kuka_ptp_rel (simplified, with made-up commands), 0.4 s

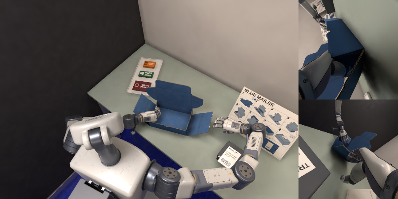R joints 54 50 -65 50 144 -84 -117, 561 -322 77, 14 52 -84, -10 85 51, 62, tips 15 8 124, 21 85 125, 4 85 125, -13 86 121, -28 88 109. L joints 29 44 -67 112 -16 -30 -7, 541 96 48, 89 11 -44, -11 99 1, 0, tips 16 -42 123, 22 -54 125, 5 -53 125, -13 -52 121, -27 -50 109. Torso joints 739. Base. Camera -146 -382 1352, 47 35 -81, 45 -89 -12

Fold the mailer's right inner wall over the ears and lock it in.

R: PTP_REL {A1 -1.61, A2 -0.83, A3 0.55, A4 0.08, A5 0.72, A6 1.16, A7 -0.62}
R: GRIP(61.8)
